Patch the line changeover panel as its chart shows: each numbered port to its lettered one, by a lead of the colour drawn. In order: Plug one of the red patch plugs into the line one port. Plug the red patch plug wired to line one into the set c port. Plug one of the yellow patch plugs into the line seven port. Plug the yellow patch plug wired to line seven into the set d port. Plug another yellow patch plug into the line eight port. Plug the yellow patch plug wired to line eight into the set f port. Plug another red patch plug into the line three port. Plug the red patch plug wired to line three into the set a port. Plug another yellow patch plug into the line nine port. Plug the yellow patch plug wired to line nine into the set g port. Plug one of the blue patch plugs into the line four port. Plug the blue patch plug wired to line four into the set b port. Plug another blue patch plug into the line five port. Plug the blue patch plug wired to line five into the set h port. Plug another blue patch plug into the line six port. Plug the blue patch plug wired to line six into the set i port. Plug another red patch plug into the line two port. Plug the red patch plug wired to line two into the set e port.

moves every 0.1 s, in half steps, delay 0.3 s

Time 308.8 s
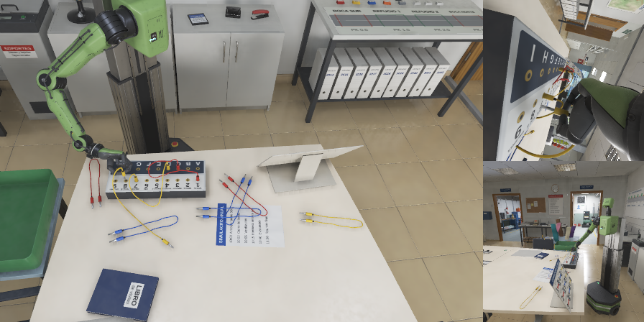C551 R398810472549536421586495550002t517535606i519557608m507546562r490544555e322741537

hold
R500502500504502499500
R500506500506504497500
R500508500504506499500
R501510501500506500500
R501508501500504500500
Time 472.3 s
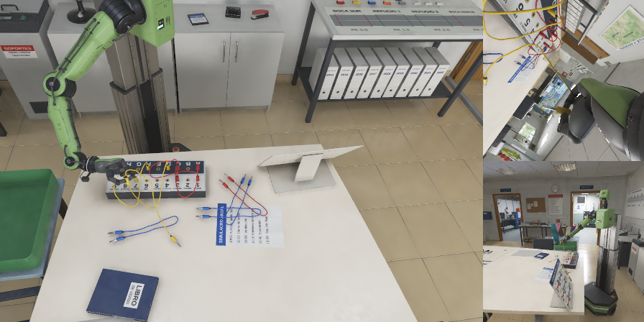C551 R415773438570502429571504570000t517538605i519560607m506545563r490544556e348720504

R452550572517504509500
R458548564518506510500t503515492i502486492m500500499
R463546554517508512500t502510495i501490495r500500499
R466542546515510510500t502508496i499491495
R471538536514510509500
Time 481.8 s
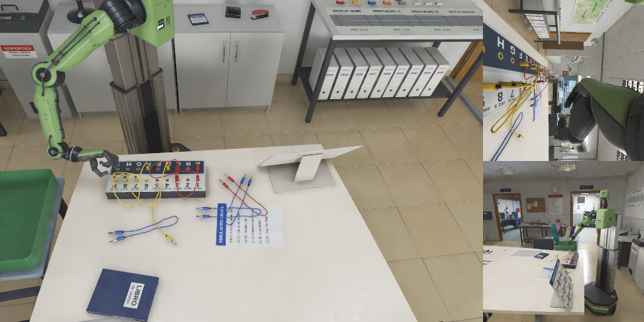C551 R393789458567549444573471562013t517527607i517567607m506543574r490541566e337713511

hold
R506500483508504506500
R511500468517510509500
R513498461517512509500
R511500459518514510500
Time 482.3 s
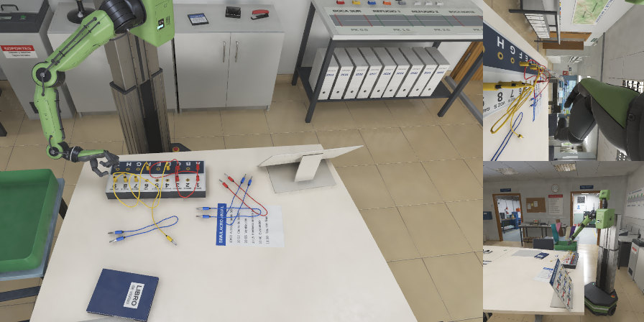C551 R393789458566549444574471561013t517527607i517567607m506543574r490541566e338713511

R503510453531526515500
R495522447542540518500
R489528450543550517500
R482530457543554514500
R479530463539556510500
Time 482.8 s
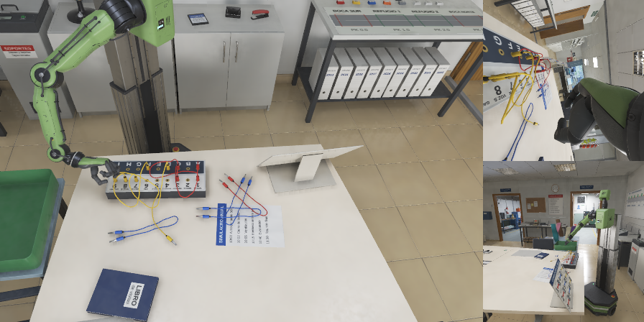C551 R395791446549569447586468539013t517527607i517567607m506543574r490541566e339710506

R476530465537558507500
R474530469534562504500
R474526472531564501500
R475522471528564498500
R477518472524564494500
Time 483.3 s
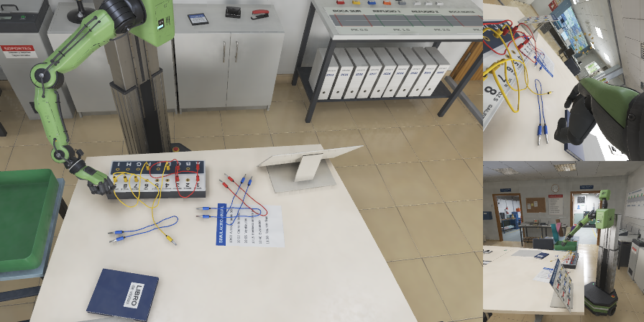C551 R388800436517591462594474479013t517527607i517567607m506543574r490541566e340709503

R477516475521566494500
R477512475519568491500
R478508474514568489500
R480504475510568488500
R481502477508568485500
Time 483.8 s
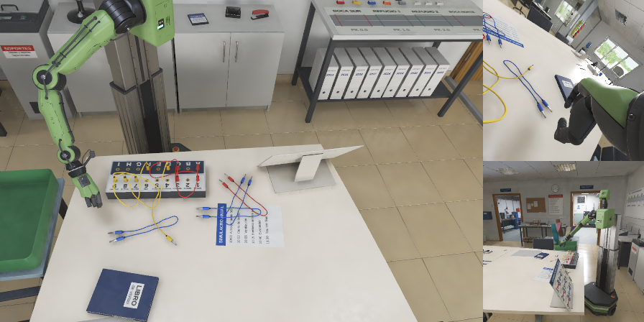C551 R380806430503598481561483423013t517527607i517567607m506543574r490541566e341712504

R482498475503566483500
R482494478501566483500
R482490481499568482500
R482488481495568480500
R484484483491566481500
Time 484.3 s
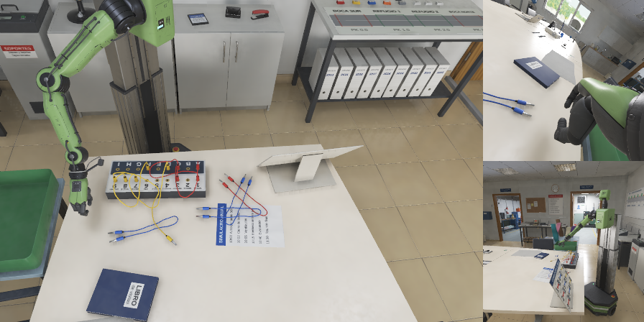C551 R375806423508599486500486401013t517527607i517567607m506543574r490541566e344715504

R482480487488566481500
R481478488485566481500
R480476491482564481500
R485474495481562482500
R483474499481558485500
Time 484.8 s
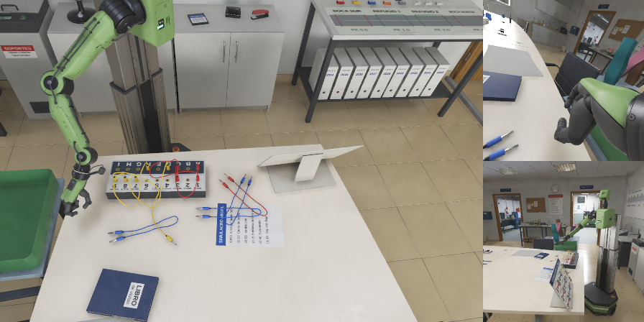C551 R370802418513595472438485423013t517527607i517567607m506543574r490541566e347717503

R484476501482550487500
R489480502485536490500
R493486501489526494500
R496492501494514497500
hold
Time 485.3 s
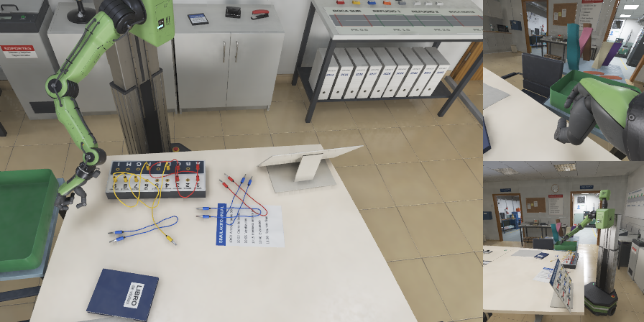C551 R365796417506586450406488467013t517527607i517567607m506543574r490541566e350720502

hold
hold
B499500503
B497500514
B494500529
R503498500 B492500543
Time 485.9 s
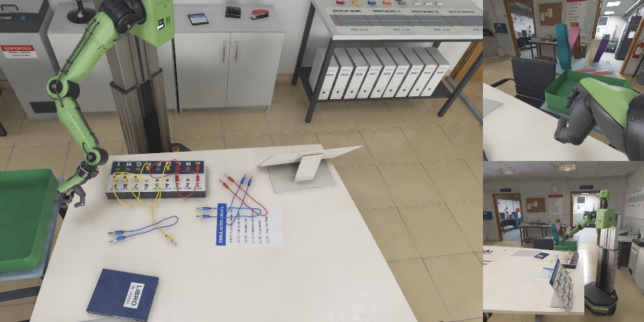C551 R364794417504584446404489476013t517527607i517567607m506543574r490541566e351721502

B489499554
R504498502 B487499563
B486499569
R501500501 B485499571
B485499571
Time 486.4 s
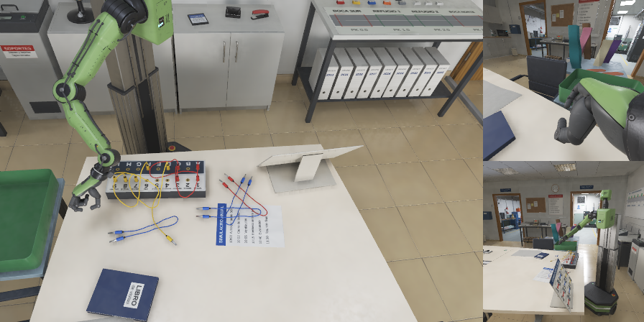C551 R384794414510584447407489464013t517527607i517567607m506543574r490541566e360721497

R500500500 B486499567
B488499560
B490499550
B492500538
R497500500 B495500524
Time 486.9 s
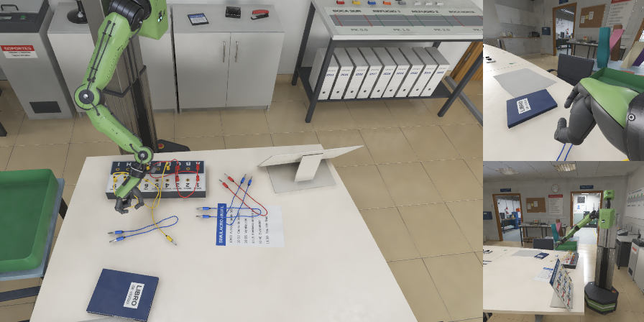C551 R425794418524584452420489441013t517527607i517567607m506543574r490541566e381721491

B498500510
R497500500
R499500499
hold
hold
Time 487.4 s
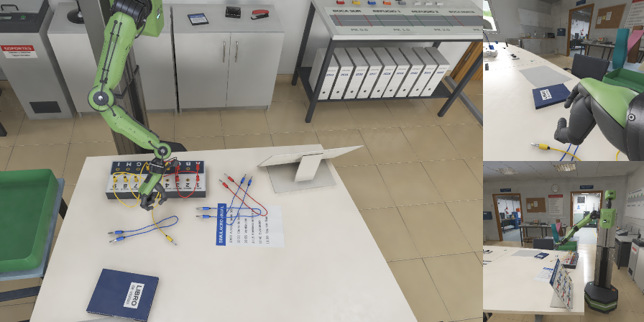C551 R444794423529584455428489432013t517527607i517567607m506543574r490541566e391721490

hold
R500502500
R500512500e500514500
R500528500e500528500
R501540501e500540500
R501550501e503548503
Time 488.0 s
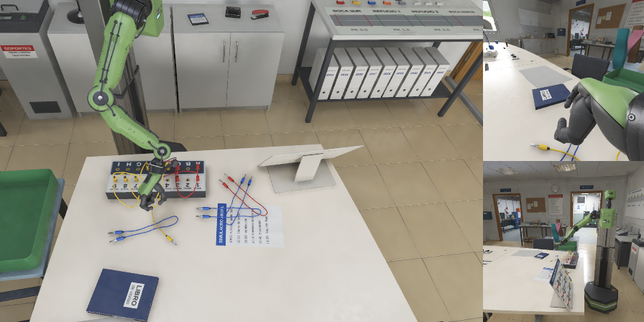C551 R443794422530584455428489432013t517527607i517567607m506543574r490541566e390721490

R501556501e504550504
R500550500e501546501
R499544501e500544500
R499544501e500544500
R500546500e501544501
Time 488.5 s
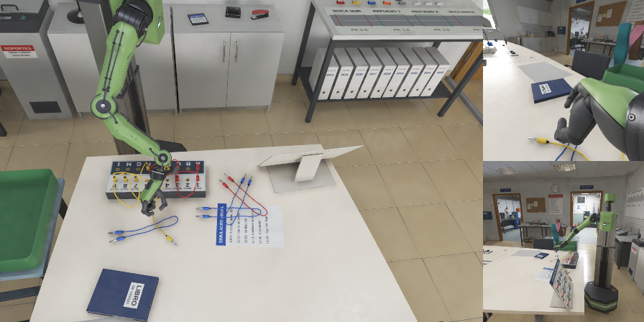C551 R443806422530585456428490432013t517527607i517567607m506543574r490541566e391732491

R500546500e501544501
R501546501e501544501
R501544501e500544500
R501540501e499542499
R500528500e496534496
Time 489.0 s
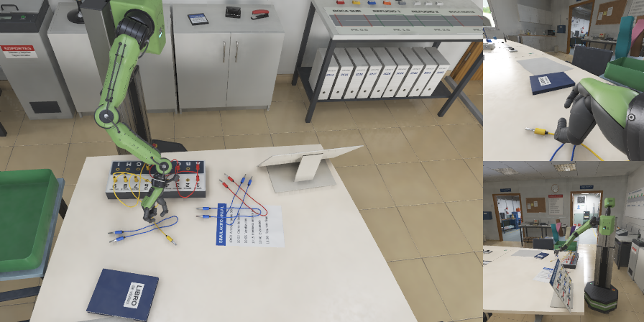C551 R443818422530585456428490432013t517527607i517567607m506543574r490541566e391744491

R500514500e497518497
hold
hold
R509510492503494500500
R520522481506488500500
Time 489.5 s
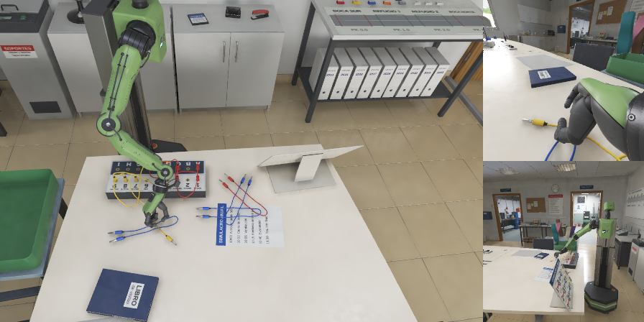C551 R443827422529584455428489432013t517527607i517567607m506543574r490541566e390754490

R526528475507486499500
R528528474507488499500
R523524475506494500500
R518520481504498499500
R515514483504498499500
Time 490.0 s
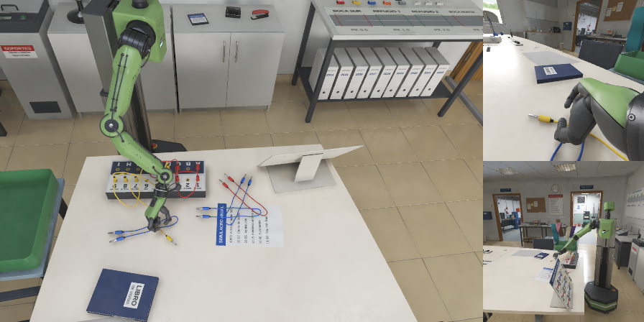C551 R447831419533586461433492426013t517527607i517567607m506543574r490541566e394756491

R513514488
R510514490503500500500
R507516493503500500500
R504518496504500499500
R503518497
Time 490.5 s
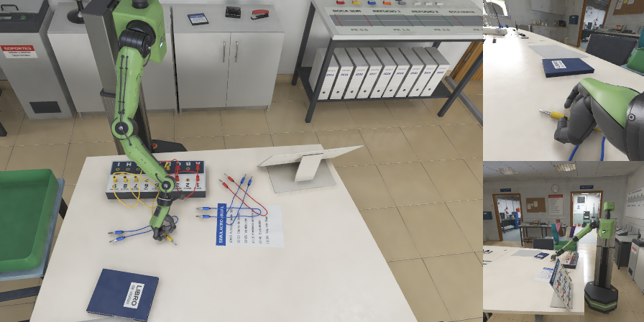C551 R452837414535587466435496424013t517527607i517567607m506543574r490541566e404760493

R501510499503500500500
hold
R499502501500500500500
hold
Rt500504500i500496500
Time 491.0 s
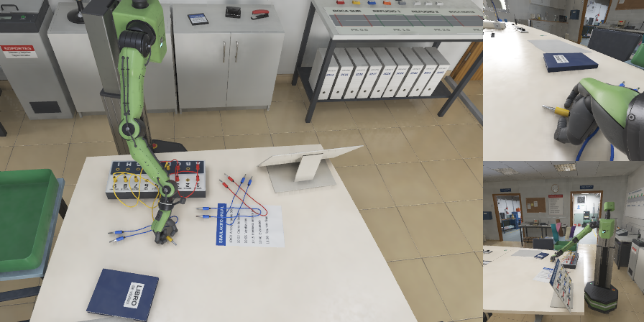C551 R454841413535588469436499424013t517528606i517567607m506543574r490541566e410762495

hold
Ri501495500
Ri501495500
R499502499t499502501
Ri500496501
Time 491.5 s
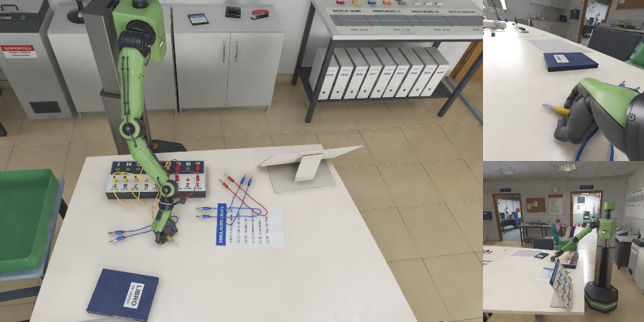C551 R454841413535588469436499423009t518530606i518564607m506543574r490541566e411762495

Rt499503501i500495501
R497502500t500501500i499500500
Rt500502499i500497498m500500499r500500499
Rt500505498i501494497m500500497r500500497
Rt500505498
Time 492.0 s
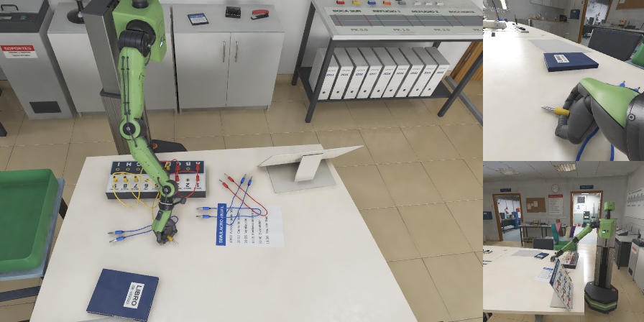C551 R454841413535588469436499423003t518533607i518559608m506543574r490541566e411762495

Ri501495498m500500497r500500497
Rm500500497r500500497
hold
R497494500m500500497r500500497e497494500
R497480500e497480500
